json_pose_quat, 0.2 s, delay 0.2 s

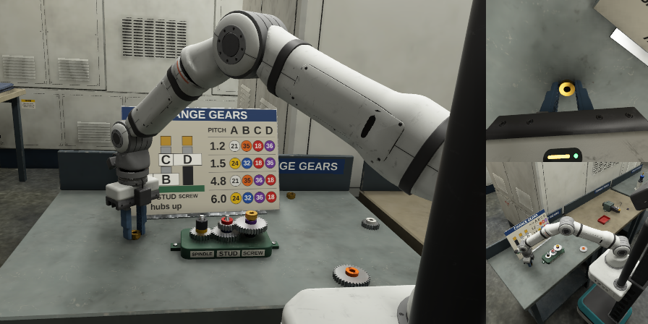R 564 453 878, -1 -1 -100, 67 -74 0, 26. Base. Camera -316 355 1306, 95 -16 -28, -15 -99 6
{"arm": {"position": [0.564, 0.453, 0.878], "rotation": [0.002, 0.934, 0.357, -0.005], "gripper": 0.026}, "base": [0.000, 0.000, 0.000]}

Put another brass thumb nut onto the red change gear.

{"arm": {"position": [0.562, 0.444, 0.939], "rotation": [0.002, 0.911, 0.412, -0.005], "gripper": 0.017}}
